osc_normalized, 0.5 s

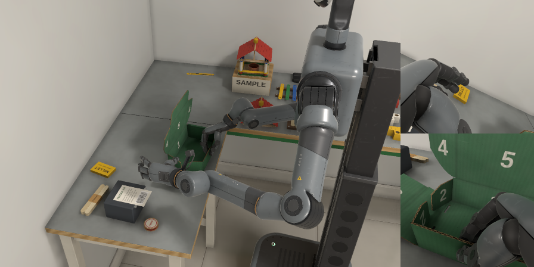R 448 -11 51, 2 50 -87, 100 -2 1, 0, tips 16 39 123, 24 52 123, 6 52 125, -13 53 121. L 557 232 177, 36 -86 -37, -92 -39 0, 96, tips 17 13 122, 29 -106 123, 6 -107 125, -18 -107 121. Base. Camera 83 1265 1152, 24 -76 -61, -96 -30 -1

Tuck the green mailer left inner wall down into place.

[0.003, -0.001, -0.002, 0.002, -0.002, 0.088, 1.00, 0.000, 0.000, 0.000, 0.000, 0.000, 0.000, 0.000, 0.000, 0.000, 0.000, 0.000, 0.000, 0.000, 0.000, 0.000, 0.000, 0.000, 0.000, -1.00, 0.000, 0.000, 0.000, 0.000, 0.000, 0.000, 0.000, 0.000, 0.000, 0.000, 0.000, 0.000, 0.000, 0.000, 0.000]
